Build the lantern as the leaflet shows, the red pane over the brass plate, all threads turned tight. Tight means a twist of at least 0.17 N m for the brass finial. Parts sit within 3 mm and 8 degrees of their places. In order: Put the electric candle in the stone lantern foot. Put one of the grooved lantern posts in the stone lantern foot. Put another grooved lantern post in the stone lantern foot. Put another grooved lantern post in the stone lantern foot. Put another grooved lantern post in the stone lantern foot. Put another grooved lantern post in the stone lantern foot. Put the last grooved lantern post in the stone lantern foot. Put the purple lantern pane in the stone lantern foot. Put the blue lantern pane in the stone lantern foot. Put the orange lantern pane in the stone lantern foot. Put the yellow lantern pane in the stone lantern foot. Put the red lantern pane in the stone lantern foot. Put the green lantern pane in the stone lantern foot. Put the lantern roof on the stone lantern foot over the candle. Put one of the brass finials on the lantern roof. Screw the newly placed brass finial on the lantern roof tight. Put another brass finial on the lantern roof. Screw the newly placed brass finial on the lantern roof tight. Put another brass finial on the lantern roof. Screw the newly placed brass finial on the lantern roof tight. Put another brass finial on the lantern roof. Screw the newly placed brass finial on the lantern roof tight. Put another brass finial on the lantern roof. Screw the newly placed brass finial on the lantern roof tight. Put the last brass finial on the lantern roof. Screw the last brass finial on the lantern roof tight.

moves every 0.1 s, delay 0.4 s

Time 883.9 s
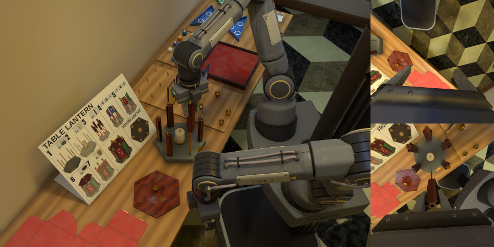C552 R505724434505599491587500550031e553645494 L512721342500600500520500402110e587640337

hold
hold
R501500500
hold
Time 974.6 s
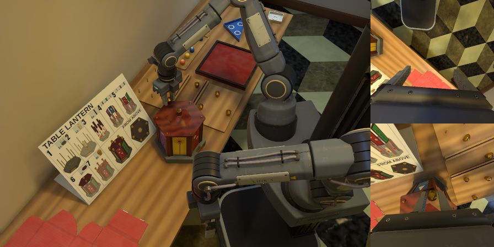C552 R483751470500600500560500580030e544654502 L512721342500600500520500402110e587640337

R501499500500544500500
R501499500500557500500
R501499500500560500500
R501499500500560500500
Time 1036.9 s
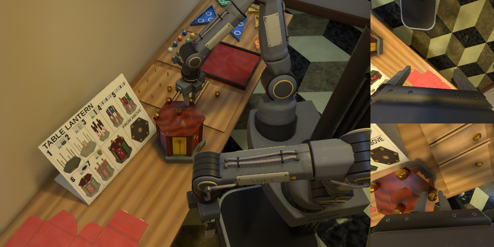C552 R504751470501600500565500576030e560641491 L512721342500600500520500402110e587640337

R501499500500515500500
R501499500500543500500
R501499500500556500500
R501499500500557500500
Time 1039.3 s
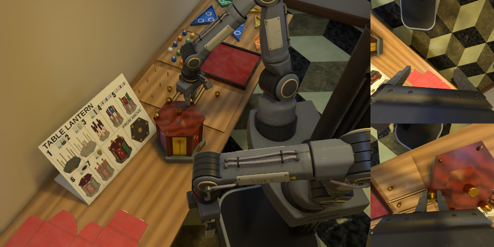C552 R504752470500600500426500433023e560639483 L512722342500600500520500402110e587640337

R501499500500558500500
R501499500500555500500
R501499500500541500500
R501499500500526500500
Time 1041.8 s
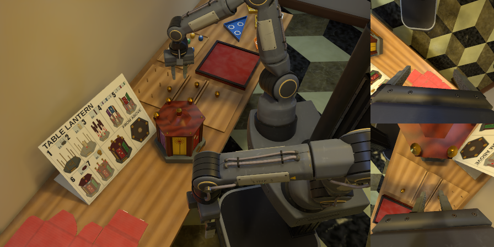C552 R492746499501600500403501477033e553641484 L512721342500600500520500402110e587640337

R489542527500468501500
R494536516500480501500
R497525506
R499513501501498501500
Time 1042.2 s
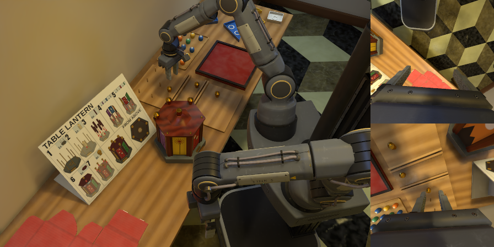C552 R484764519501600500443500418033e537654493 L512721342500600500520500402110e587640337

R501507499
R501503499
R501501499
hold
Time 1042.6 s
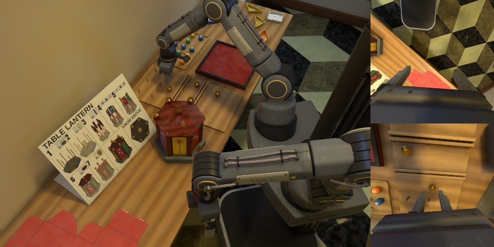C552 R481779527501600500472500404033e529665501 L512721342500600500520500402110e587640337

hold
R501501499
R501511500
R501523501
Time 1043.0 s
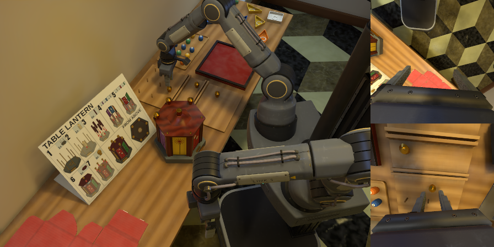C552 R481782527500600500473500404033e528666501 L512721342500600500520500402110e587640337

R501528501
R501526500500500500467
R501515500
hold
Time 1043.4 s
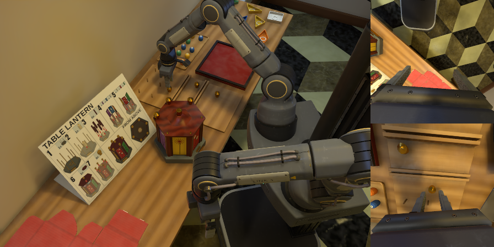C552 R481784527500600500473500404033e527667501 L512721342500600500520500402110e587640337

hold
R501497499
R501485499
R501470499500499500500
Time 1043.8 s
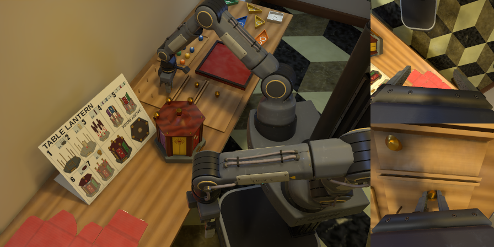C552 R481795527500600500473500404023e523674503 L512721342500600500520500402110e587640337

R501455494500493500500
R501446486500485500500
R501444473500470500500
R502450462500457500500
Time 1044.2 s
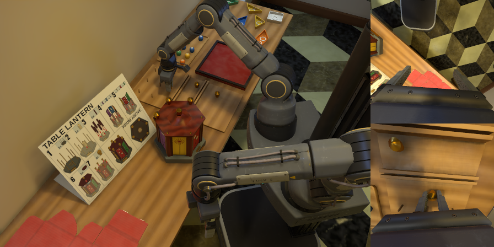C552 R481792527500600500473500404023e523672503 L512721342500600500520500402110e587640337

R502453457500450500500
R502453455500448500500
R502454455500448499500
R502455455500448499500
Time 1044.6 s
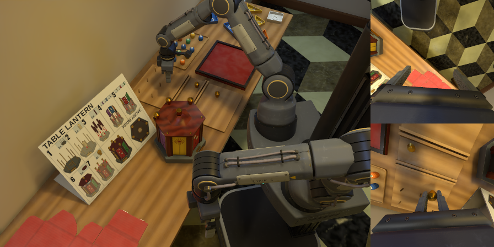C552 R481771521500600500497500400023e534659499 L512721342500600500520500402110e587640337

R502460452500448500500
R502465447500446500500
R502476444500447500500
R502486439499447499500
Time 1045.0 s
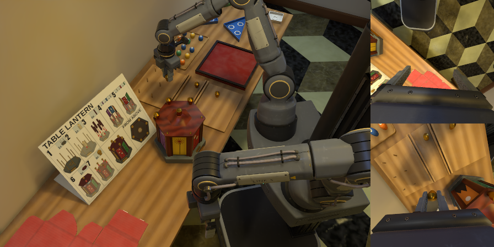C552 R481749500500600500573500431023e546648495 L512721342500600500520500402110e587640337

R503494438499448499500
R503496436500447500500
R503497437500448501500
R503498438499450500500
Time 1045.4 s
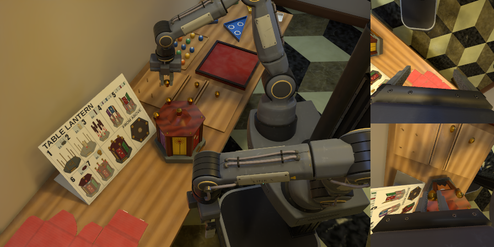C552 R482737480499600501600501495023e552644492 L512721342500600500520500402110e587640337

R502503446499456500500
R502509457500465500500
R502516474500479500500
R502520486499489500500
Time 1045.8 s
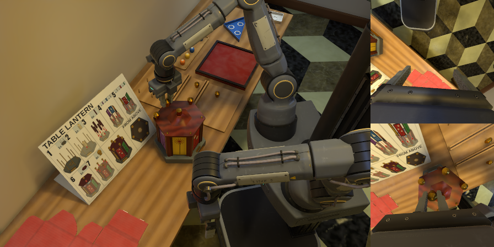C552 R483735450500600501568500573023e546646488 L512721342500600500520500402110e587640337

R501517496499496501500
R501511500
R501507501500500500500
R501505501
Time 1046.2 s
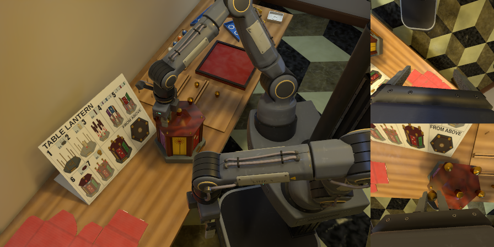C552 R483739435500600501531499595023e537650482 L512722341500600500520500402110e587640337

R500504501
R501503501
R501502500
R501501500
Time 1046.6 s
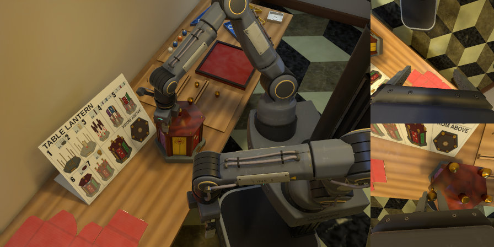C552 R483745433500600500528500596023e534651482 L512721342500600500520500402110e587640337

hold
hold
hold
Re498502503
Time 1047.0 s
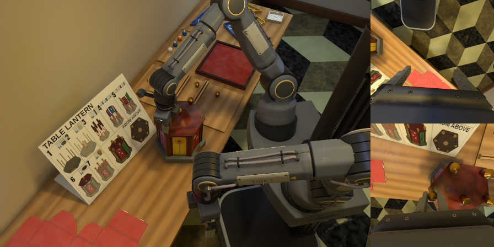C552 R483747433500600500528500596023e533652482 L512721342500600500520500402110e587640337

Re494507510
Re491511515
Re491513516
Re490515516
Re490516516
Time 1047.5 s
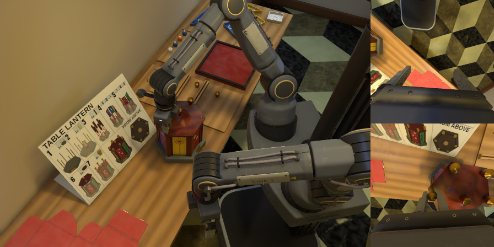C552 R483747433500600500528500596023e533652482 L512721341500600500520500402110e587640337

Re489517516
Re489518515
hold
hold
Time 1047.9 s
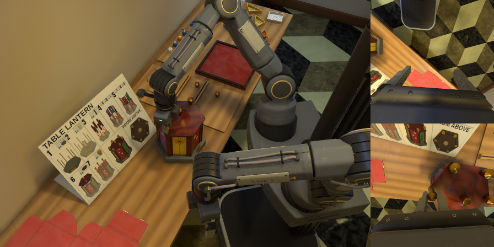C552 R483747433500600500528500596023e529657489 L512722342500600500520500402110e587640337

hold
R501502500499485501500
R501505500499469501500e495511508
R502506500499462500500e493514509
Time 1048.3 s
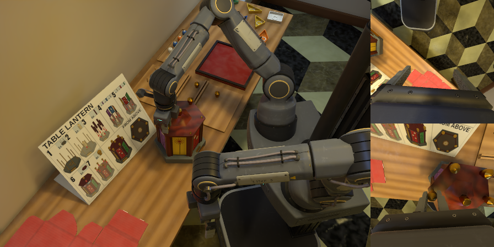C552 R483747434500600500528500596023e526663494 L512721342500600500520500402110e587640337

R502505501500463500500e493513507
R501504501500466501500
R501504500500468500500
R501504500500474500500
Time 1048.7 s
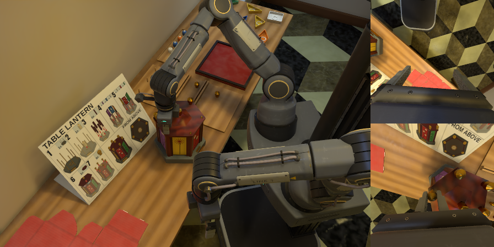C552 R483749433499600499498501600023e525665496 L512722342500600500520500402110e587640337

R501503500500484500500
R501502501500513500500
R501502501500543500500
R501502501500558500500e505488492
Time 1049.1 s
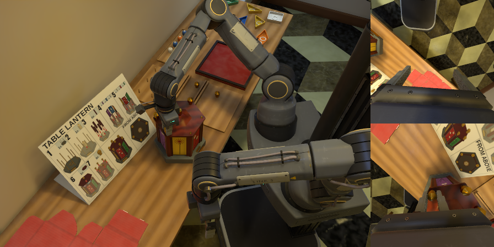C552 R483750433500600499456501590023e523670498 L512721342500600500520500402110e587640337

R501502501500561500500
R501502501500562500500
R501502501500562500500
R501502501500561500500
